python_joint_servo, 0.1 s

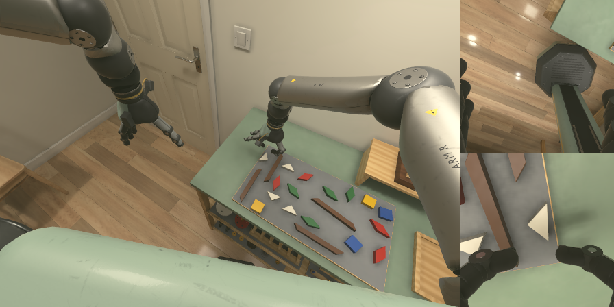R joints 93 4 -127 63 -57 19 95, 619 -61 92, 0 1 -100, 51 86 1, 33, tips 0 -26 129, 23 101 131, 0 24 131, -23 101 131. L joints -31 134 33 128 -61 25 -111, 426 289 321, 0 0 -100, 0 -100 0, 126, tips 0 76 145, 23 -74 147, 0 -74 147, -23 -74 147. Torso joints 866. Base. Camera 127 14 732, 57 10 -82, 17 -99 0
right.servo_j([1.627, 0.065, -2.210, 1.105, -1.002, 0.324, 1.658])
right.gripper.move(0.033)
right.move_thumb(0.000, -0.026, 0.129)
right.move_index(0.023, 0.101, 0.131)
right.move_middle(0.000, 0.024, 0.131)
right.move_ring(-0.023, 0.101, 0.131)
left.servo_j([-0.540, 2.338, 0.585, 2.231, -1.072, 0.428, -1.946])
left.gripper.move(0.126)
left.move_thumb(0.000, 0.076, 0.145)
left.move_index(0.023, -0.074, 0.147)
left.move_middle(0.000, -0.074, 0.147)
left.move_ring(-0.023, -0.074, 0.147)
torso.move(0.866)
base.move(0.000, 0.000, 0.000)

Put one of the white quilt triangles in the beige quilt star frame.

right.servo_j([1.551, 0.056, -2.189, 1.045, -0.994, 0.270, 1.629])
right.gripper.move(0.032)
right.move_index(0.023, 0.103, 0.129)
right.move_middle(0.000, 0.023, 0.130)
right.move_ring(-0.023, 0.103, 0.129)
left.servo_j([-0.538, 2.338, 0.585, 2.233, -1.073, 0.429, -1.945])
